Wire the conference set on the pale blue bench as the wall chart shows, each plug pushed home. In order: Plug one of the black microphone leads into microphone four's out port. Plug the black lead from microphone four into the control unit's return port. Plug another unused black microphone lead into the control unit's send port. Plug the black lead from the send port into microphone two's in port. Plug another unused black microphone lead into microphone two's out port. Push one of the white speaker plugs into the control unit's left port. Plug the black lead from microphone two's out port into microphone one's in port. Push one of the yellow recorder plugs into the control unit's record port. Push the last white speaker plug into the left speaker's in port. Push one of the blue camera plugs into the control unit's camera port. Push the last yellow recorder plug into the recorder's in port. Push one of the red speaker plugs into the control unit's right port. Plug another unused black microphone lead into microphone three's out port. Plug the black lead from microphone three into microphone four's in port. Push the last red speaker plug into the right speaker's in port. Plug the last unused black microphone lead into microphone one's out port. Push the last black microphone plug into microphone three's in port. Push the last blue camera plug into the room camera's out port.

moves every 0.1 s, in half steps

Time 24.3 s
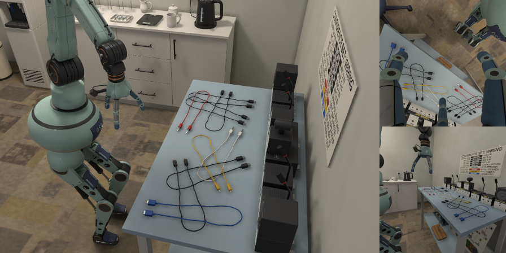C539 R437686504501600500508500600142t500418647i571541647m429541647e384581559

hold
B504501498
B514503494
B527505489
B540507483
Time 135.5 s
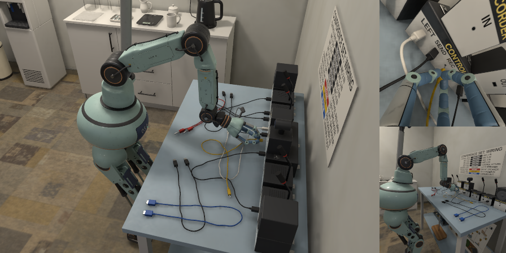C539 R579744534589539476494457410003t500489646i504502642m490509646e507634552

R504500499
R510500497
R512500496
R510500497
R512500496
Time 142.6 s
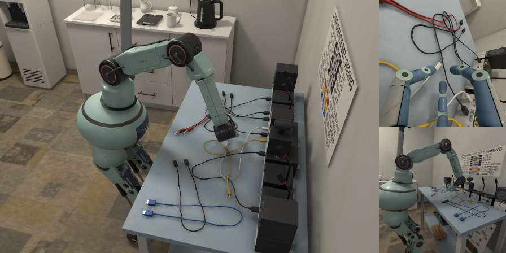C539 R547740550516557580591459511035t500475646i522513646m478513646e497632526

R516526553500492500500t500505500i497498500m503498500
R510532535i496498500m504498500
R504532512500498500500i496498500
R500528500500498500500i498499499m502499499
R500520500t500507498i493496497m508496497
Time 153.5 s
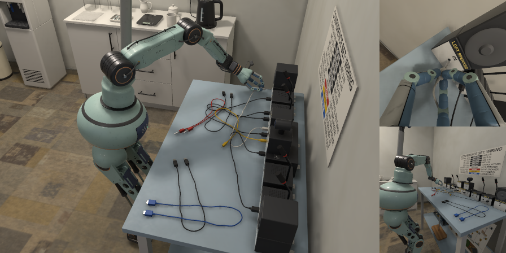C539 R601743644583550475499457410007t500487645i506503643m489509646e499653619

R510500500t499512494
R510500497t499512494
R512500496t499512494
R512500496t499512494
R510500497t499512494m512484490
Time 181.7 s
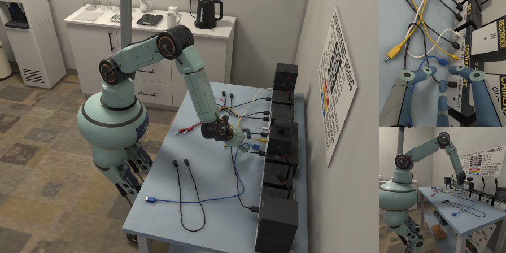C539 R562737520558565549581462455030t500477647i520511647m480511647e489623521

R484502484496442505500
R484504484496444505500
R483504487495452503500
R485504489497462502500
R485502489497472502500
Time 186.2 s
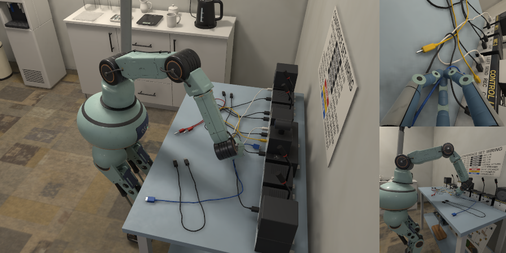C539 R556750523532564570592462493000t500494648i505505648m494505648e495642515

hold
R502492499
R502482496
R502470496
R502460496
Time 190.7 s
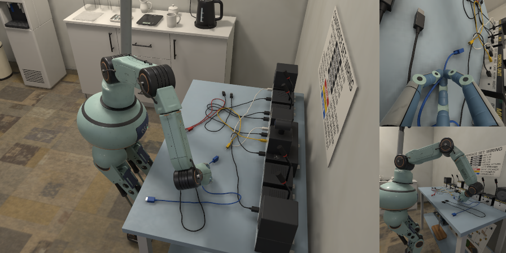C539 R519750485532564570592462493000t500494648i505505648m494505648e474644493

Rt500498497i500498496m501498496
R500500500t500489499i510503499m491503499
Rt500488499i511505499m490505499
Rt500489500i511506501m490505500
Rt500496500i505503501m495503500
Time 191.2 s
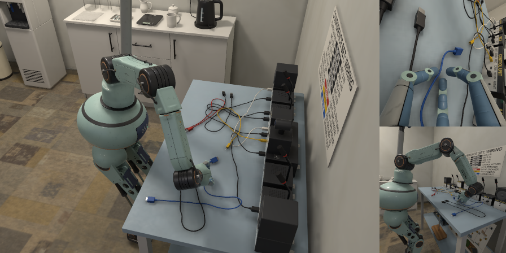C539 R519751485532564570592462493021t500481646i515509646m484509646e474645493

hold
R500498500t500500501i501501500m499501500
R500490500
R500480500t500494500i506503500m495503500
R501468502t500489499i510506500m490506500
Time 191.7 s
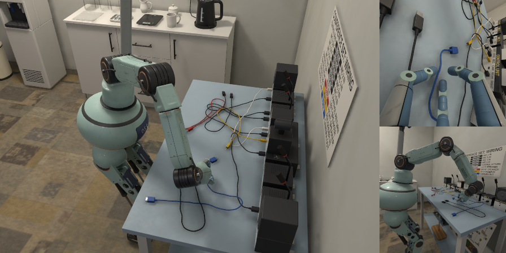C539 R519748485532564570592462493028t500478647i519511646m481511646e473643493

R501460504502500499500m491505500
R505462511503500498500t500493500
R507472517504500499500
R511480522506500498500
R511488526508500497500
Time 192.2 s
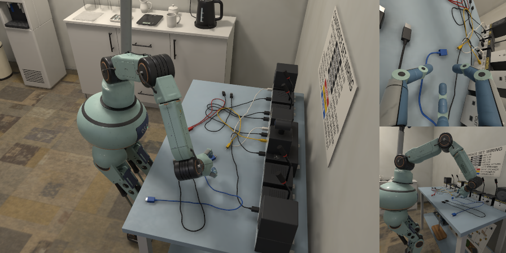C539 R521739490533561572592461491046t500469646i526515646m473515646e473636496

R510494527
R509498523505500497500
R507504520505500497500
R506508515504500499500
R504506509
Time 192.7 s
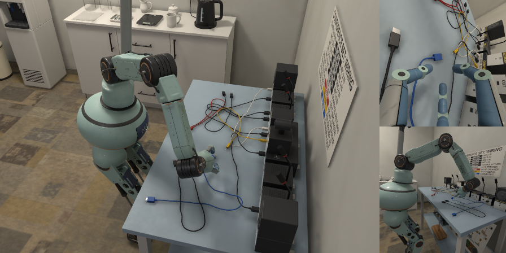C539 R523740495534558574591460490046t500469646i526515646m473515646e475636497

R502504506502500499500
R500504503
hold
hold
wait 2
R501500509500504500500t500502499i497498499m503498499
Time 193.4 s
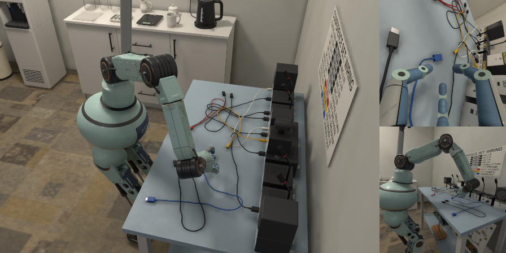C539 R523740496535557575591459489046t500469646i526515646m473515646e475637497

R501498519500508500500t500507498i492495497m508495497
R501498526500514500500t500502500i498499500m502499500
R502498530500520500500t500505499i494496498m506496498
R502500538500528500500t500498501i502501501m498501501
R503502545500536500500t500504499i495497499m505497499
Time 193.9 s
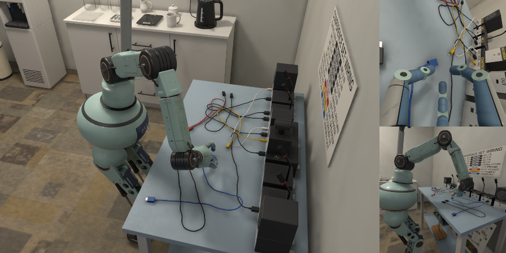C539 R524740503546557568588459475033t500474645i521512645m479512645e475630501

R500510544498542501500t500502501i500500502m500500502
R498520536498540501500
R498528521501530502500t500503499i497498499m503498499
R499528508501520502500t500499500i500500501m500501500
R500526503500512500500t500500501
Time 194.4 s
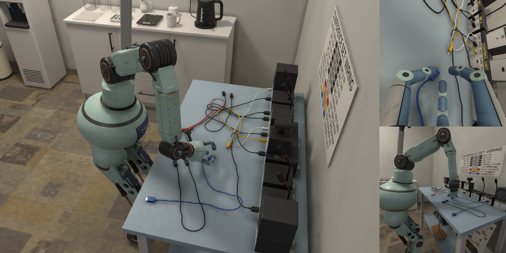C539 R525746510564557550576460449028t500477645i519511645m481511645e475627503

R501522502500506500500i502501501m498501501
R500516500
R500512500
R500512500
R500514500t500507499i495497500m504498500
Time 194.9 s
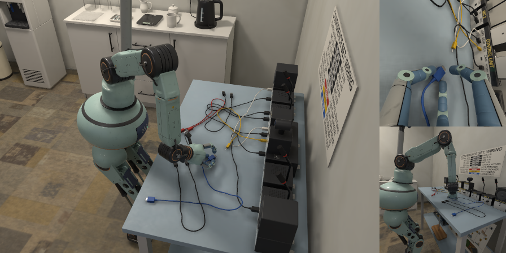C539 R525750510566557549575460447032t500476647i521512646m479512646e476630502

R500510500t500506500i496498500
R500506500t500505498i493496497m506496498
Rt500509496i487493493m512491494
Rt500513493i483490490m517488490
R502502499t500512494
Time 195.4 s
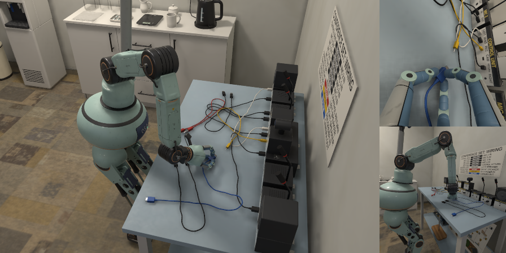C539 R525752510566557549575460447013t500483645i507504641m487512645e476632501

Rt500511495i495497498m510488493
Rt500508497i502501502m507488495
Rt500510496i501501501m509487493
R500498500t500512494i498499499m512485491
R503484500499502498500t500513494i495498498m513484491
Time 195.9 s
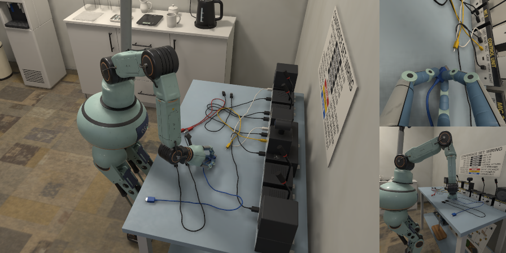C539 R525752510566557549575460447011t500483645i505503640m487512645e476632501

R507466503499504498500t500511495i498499499m509485492
R514450510500512500500t500508496i501501501m506486494
R529442516502522499500
R546450523502532499500t500509496
R558466530502536496500i499500500m507488495
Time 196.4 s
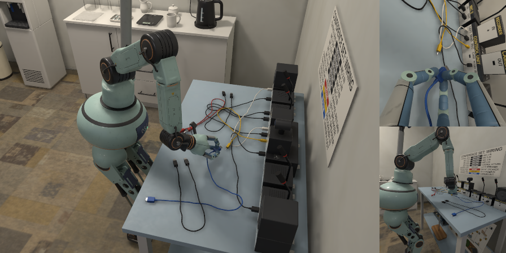C539 R532739513573557538565459435012t500482646i506504641m486511645e476620511

R561482530502536496500t500508497i501500501m505489496
R557494528500534497500t500510496i499499500m507488495
R553500526500534497500t500511495i498498498m509486493
R553504526499534496500t500513494i495497497m511485492
R555508525499534496500t500514493i494497496m513484490
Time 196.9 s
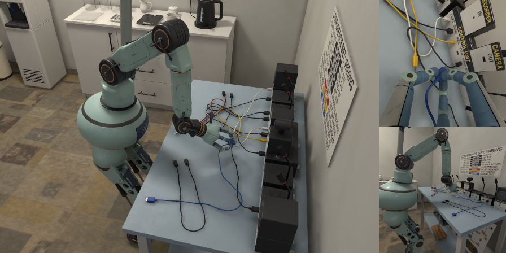C539 R548737520583554513539459418011t500483646i504502640m485510646e486617525

R557508521499534496500i496498497
R562510517498534497500i498499498
R565512515499532498500i499499499
R565516512499530498500
R561518506499524498500
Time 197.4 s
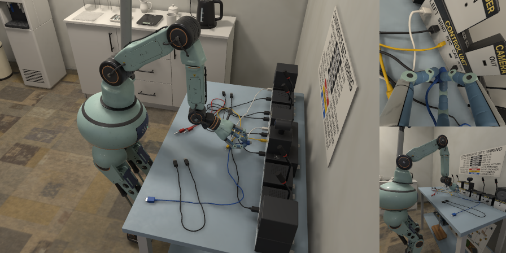C539 R564740524585552487512458410010t500483646i503501639m485510645e497622539

R552516500499516498500
R540514498499510498500
R528510497
R518506497t500510495i505502503m507487494
R510502497i505502504
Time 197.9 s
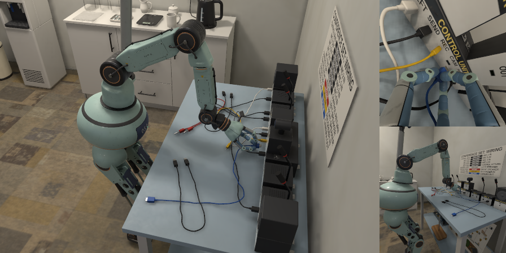C539 R574743523584551480504457410010t500483646i503502639m485510645e501627543

R506502498
Rt500506497i504503502m504491497
hold
Rt500506498i501501500m507494497
Rt500507498
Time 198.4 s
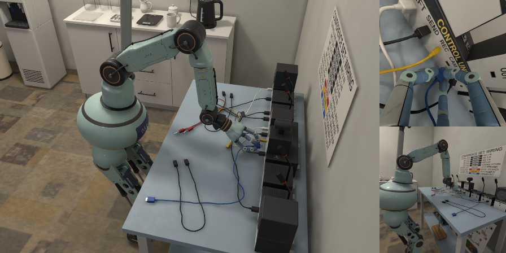C539 R575743523584551480504457410015t500482646i509505643m484510646e502627543

hold
hold
R507500500501500512500
R513498498500500524500
R518496497501498529500t500508497i498499500m508492496
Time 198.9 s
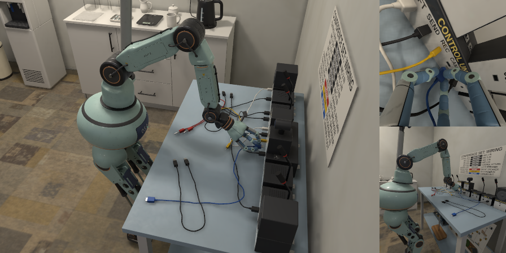C539 R576743523579558480508458410015t500483646i509505642m486512646e500624544

R516498498501498529500t500509496i496498499m510491495
R509498499500500517500t500510495i495497497m511490493
Rt500512494i494497496m512488492
Rt500510495i497498498m510489493
Ri498499500m509488494
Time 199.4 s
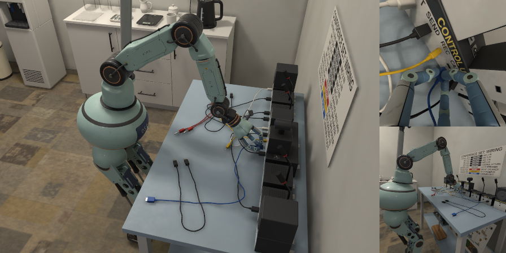C539 R578743523571568481514460409011t500484646i505503641m488513646e499622546

Ri499500500
R504498499
R509500499
R510500497
R510500497
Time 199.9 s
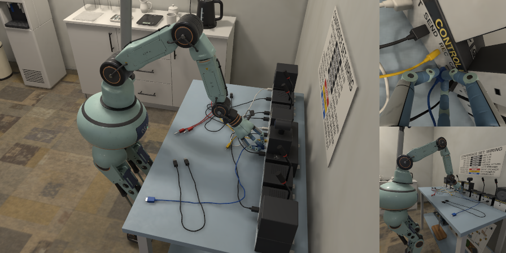C539 R580743522571568481514460409011t500484646i505503641m487512646e499622546

R512500496t500511495m511487492
R515502497t500513494i496498498m514485490
R515500497500500500500t500515493i495497497m516485489
R512500496
Ri496497498m517486489
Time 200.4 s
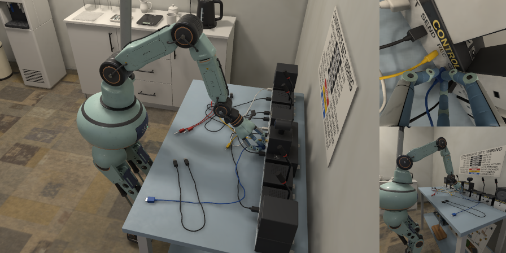C539 R580743522570569481514460409010t500483646i504503641m486511646e499622546

hold
Rt500516492i495497497m518485488
R509502499t500519489i492494494m522483484
R506502498t500520489i491494494
Rm523482483
R510502497
R515502497
R517502496
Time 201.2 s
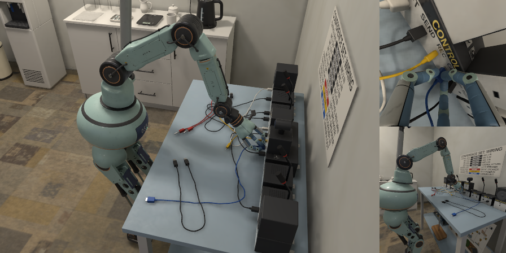C539 R581743522570569481514461409010t500484646i504502640m486511646e499622545

R521504495
R525504494t499519490i493495495
R524504495i489494492m523484485
R518502494
hold
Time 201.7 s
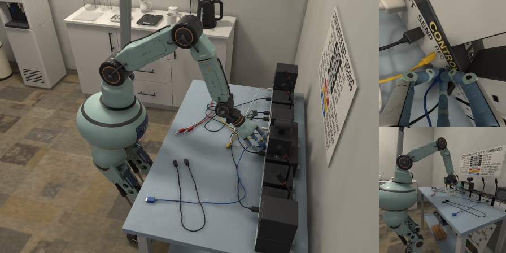C539 R582743522570569481514461409009t500483646i503502639m486510646e500623546

hold
R506504498
R496504501t500515492i493496495m518488489
R496504501t500505498i498499499m506495497
Rt500499500i501500500m499500500
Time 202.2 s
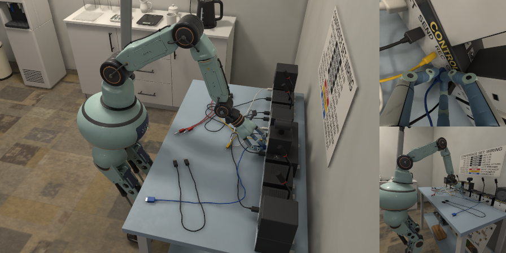C539 R582743522571568481514460409009t500483646i502502639m486511646e500623546

Rt500497500i503501501m497501500
Rt500495500i505503501m495501500
R499502498t500492500i515509505m492502500
Rt500493500i517510506
Rt500496500m496501500
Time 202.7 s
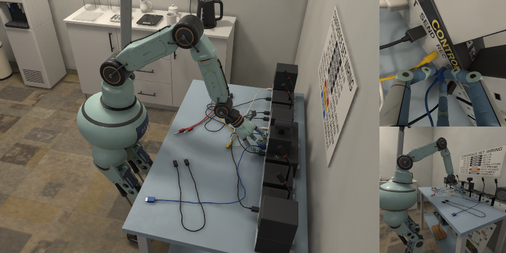C539 R581744522570568481514460409025t500474646i510506642m480512646e500623545

Rt500498500i517509505m495502501
R500496500i518510505m495502501
R494492502t500496500i522513505m492504501
R485486503i523513504m492504501
R476482505i520512503m492504501
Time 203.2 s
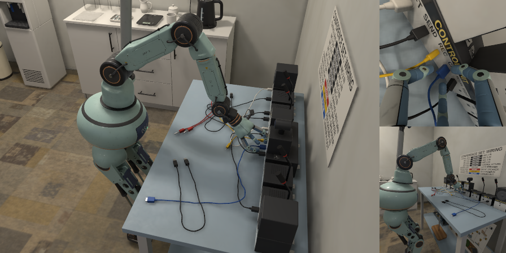C539 R578742523571568481514460409045t500470646i527516646m473515646e498621546

R473480507500504500500i514508502
R474478511500512500500i506503501m501500500
R478482514500520500500i493496500m503499500
R482488513499528498500i488493499m504498500
R487492512499532498500
